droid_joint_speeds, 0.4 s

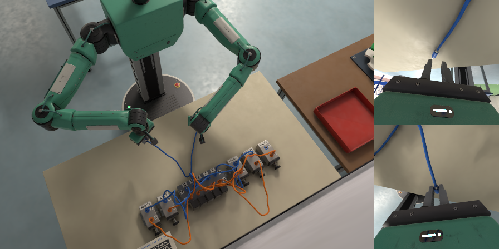R joints 80 53 -80 114 -95 94 35, 529 -249 171, 0 0 -100, 42 -91 0, 13. L joints 82 14 -103 82 -76 100 39, 508 53 57, -45 28 -85, -52 -86 -1, 24. Torso joints 654. Base. Camera 1056 -305 1389, -37 20 -91, 47 88 -1

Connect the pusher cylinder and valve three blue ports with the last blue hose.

[0.00, -0.01, 0.00, 0.00, 0.00, 0.00, 0.01, 1.00, 0.00, 0.01, 0.00, 0.01, 0.00, 0.00, 0.00, 0.78, 0.000, 0.000, 0.000, 0.000]
